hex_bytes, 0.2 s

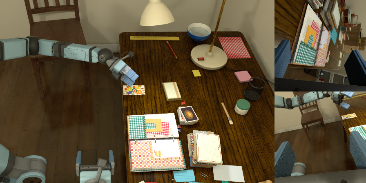R -100 909 557, -11 7 99, 99 5 10, 94. L 25 1015 1042, 77 41 -49, 13 -85 -52, 94. Camera 1169, 3 72 69, 100 -5 0

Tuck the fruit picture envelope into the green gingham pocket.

80080080080080080000081068F8419DC7E8AA0000
